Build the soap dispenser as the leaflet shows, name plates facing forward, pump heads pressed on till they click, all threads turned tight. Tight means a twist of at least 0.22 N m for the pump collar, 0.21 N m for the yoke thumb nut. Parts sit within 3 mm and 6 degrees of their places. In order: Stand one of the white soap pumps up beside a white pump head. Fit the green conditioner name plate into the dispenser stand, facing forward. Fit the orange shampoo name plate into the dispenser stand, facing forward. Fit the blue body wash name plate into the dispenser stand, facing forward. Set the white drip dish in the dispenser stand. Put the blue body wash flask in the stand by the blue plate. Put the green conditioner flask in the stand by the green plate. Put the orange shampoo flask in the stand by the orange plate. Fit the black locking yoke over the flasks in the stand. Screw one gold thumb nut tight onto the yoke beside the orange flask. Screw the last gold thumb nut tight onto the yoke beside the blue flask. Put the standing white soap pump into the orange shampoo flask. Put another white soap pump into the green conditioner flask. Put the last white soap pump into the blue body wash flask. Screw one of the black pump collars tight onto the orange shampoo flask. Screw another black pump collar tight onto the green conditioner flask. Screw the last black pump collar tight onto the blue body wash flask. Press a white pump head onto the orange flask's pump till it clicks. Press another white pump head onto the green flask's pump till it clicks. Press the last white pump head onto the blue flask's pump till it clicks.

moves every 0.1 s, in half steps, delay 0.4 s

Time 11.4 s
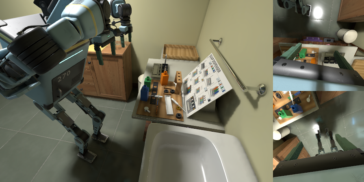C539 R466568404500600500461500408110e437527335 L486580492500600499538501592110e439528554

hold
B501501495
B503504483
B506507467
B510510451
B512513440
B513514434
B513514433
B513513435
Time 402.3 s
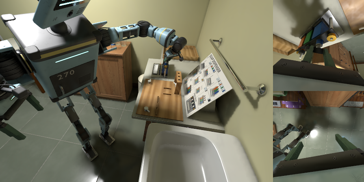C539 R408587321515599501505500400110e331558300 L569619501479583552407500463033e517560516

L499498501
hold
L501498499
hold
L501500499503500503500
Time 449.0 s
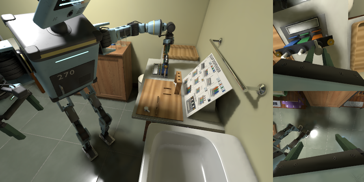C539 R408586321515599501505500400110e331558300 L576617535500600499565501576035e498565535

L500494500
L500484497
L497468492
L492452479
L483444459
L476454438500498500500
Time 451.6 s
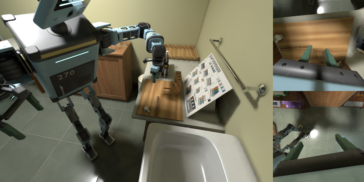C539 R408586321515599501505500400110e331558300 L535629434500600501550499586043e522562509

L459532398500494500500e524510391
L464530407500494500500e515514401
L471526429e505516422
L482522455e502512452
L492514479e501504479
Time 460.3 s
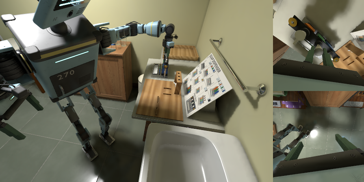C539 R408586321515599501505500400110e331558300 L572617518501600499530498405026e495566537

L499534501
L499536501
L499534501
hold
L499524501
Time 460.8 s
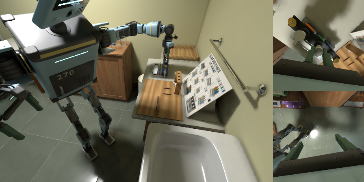C539 R407587320515599501505500400110e331558300 L572618518503600499530498405026e495566537

L499520501
L499514501
L499506501
L499502501
L500498500
hold
L499498499
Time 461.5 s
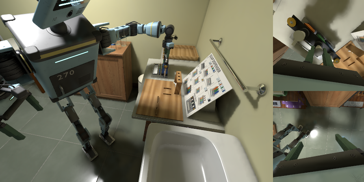C539 R408587321515599501505500400110e331558300 L572618518502600499530498405026e495566537

hold
hold
L500498500499500501514
hold
hold
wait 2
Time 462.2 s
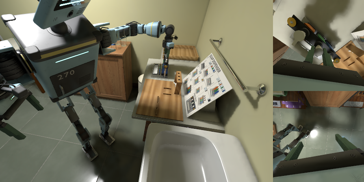C539 R408586321515599501505500400110e331558300 L572618518501600499530498405026e495566537

L500498500
L500492500
L499478499501500499500
L500464494501502496500
L501456476501508487500
L502460452501516476503e483508512
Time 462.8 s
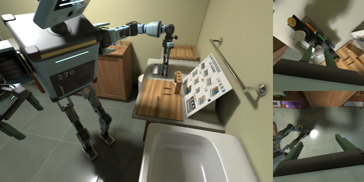C539 R408586321515599501505500400110e331558300 L572617518501600498530498405040e495566537

Re500502500 L504478421502528460500e469518518
L505496397503536448500e458520521
L503504381501538441500e459516519
L501510374501540441500e472512512
L500516381500538445500e485510505
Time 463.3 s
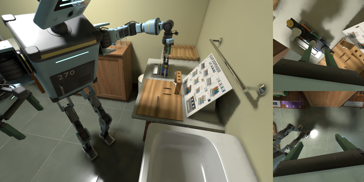C539 R408587321515599501505500400110e331558300 L572608508519598499517495402043e491567539

L499524391500534453503e499508499
L495542412499524469500e513504493
L496560435500514483500e524502487
L496572452e535498481
L498576459499502499500e541494478
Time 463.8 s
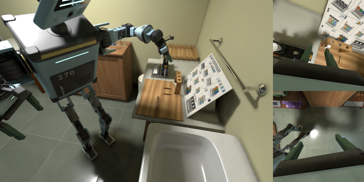C539 R408587321515599501505500400110e331559300 L573611477564576486481498402044e485570542

L502580466
L512574470
L524562478e557478460
L528550485e551478461
L521532492
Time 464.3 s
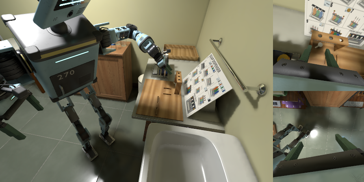C539 R408587321515599501505500400110e331558300 L572630463569570482475500403046e495569536

L514516497
hold
hold
hold
hold
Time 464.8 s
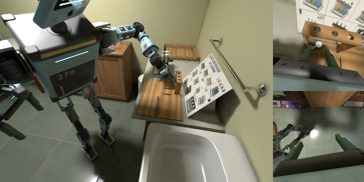C539 R408587321515599501505500400110e331558300 L578641459569570482475500403046e506566528

hold
L506504497
L513510495
L524522492
L534530491
L534534491
L530530492
L518520495
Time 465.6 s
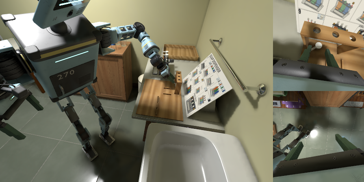C539 R408586321515599501505500400110e331558300 L580643458569570482475500403046e509566525

L507508498
L503502500
hold
hold
L500500500500500500470
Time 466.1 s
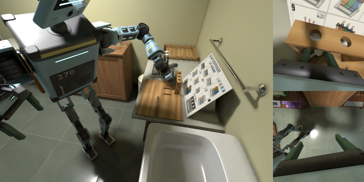C539 R408586321515599501505500400110e331558300 L588650456569570482475500403046e515566519

hold
hold
hold
hold
hold
L496496502
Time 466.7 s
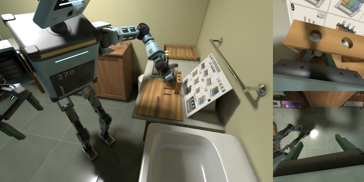C539 R408586321515599501505500400110e331558300 L588650456569570482475500403027e515566518

L489490503
L475474506
L463458509
L457442517
L455430524
L467416535
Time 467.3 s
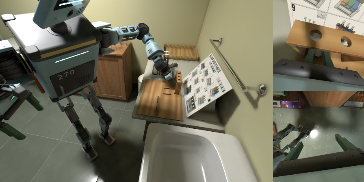C539 R408587321515599501505500400110e331558300 L586648456569570482475500403027e513566522

L481406546500496500500
L490412560501482501500
L492422575502466504500
L492438589502448507500
L491450599500434506500
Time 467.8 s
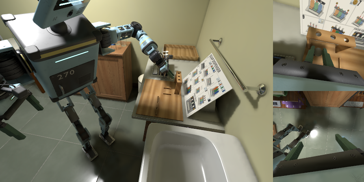C539 R408586321515599501505500400110e331558300 L576630464569570482475500403027e496565536

L491458602501428501500e493504504
L490462601503428497500e497508500
L491474585503438494500
L493492562503454494500
L498506534501472496500
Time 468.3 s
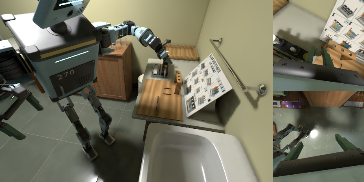C539 R408586321515599501505500400110e331558300 L572612487567574512518499402027e488564541

L500522514501488499500
L499520504
L500510500
hold
hold
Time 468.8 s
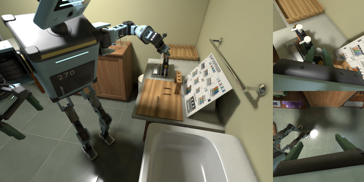C539 R408586321515599501505500400110e331558300 L570608503558571540558499418027e489564541

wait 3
L500502500
L500506500500504500500
L500508500
L500508500500502500500
L500510500
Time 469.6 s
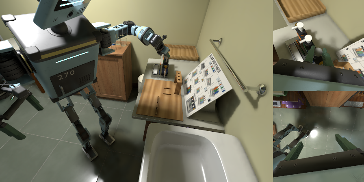C539 R408586321515599501505500400110e331558300 L570611504558571541558499419027e489564541

L500510500
L500506500
hold
hold
L500506500
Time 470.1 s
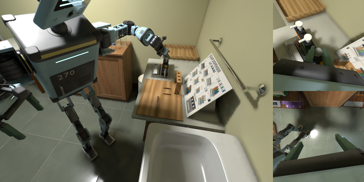C539 R408586321515599501505500400110e331558300 L570613504559571540556499417027e488564541

L500510500
L500514500
L500518500
L500522500
L500526500
L500528500e499510501
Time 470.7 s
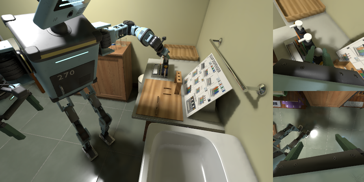C539 R408586321515599501505500400110e331558300 L570613504559570540556499417027e489564541

Re499494501 L500526500499502504500e500506500
L500524500e499504501
Le500502500
L500520500
L500516500
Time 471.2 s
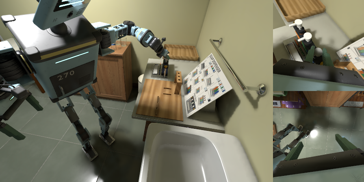C539 R408587321515599501505500400110e331558300 L570615504560569540556499417027e489565541

L500510500
L500502500
L500498500
L500494500
L499492501
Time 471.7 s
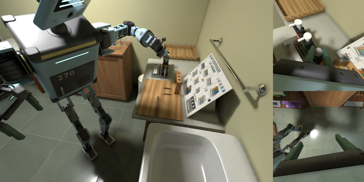C539 R408586321515599501505500400110e331558300 L570615504560570540556499417027e488565541

hold
hold
L499498499500500500500
hold
hold
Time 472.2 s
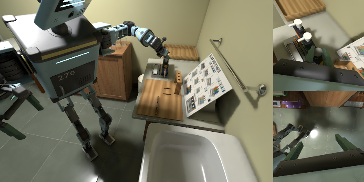C539 R408586321515599501505500400110e331558300 L571615504559571539556499417027e488565541

hold
L500500500
hold
hold
hold
L499500499500500500514
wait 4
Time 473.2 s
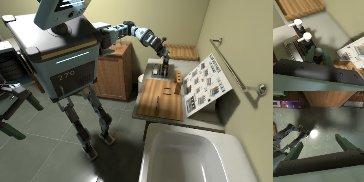C539 R408586321515599501505500400110e331558300 L571615504559571539556499417027e488565541

L499496501
L497488500501500499500
L493476496
L486464492
L489452495499500501500
L494442503497500503505e492506503
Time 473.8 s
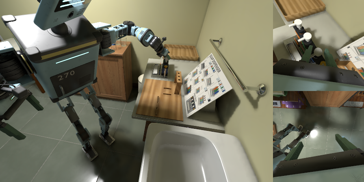C539 R408586321515599501505500400110e331558300 L570613503559571539556499417041e488564541

L502444516492498514500e494508503
L508454527481498532507e504504498
L511466532470498546500e515500493
L511478535463500553506e534502482
L509484531460500556500
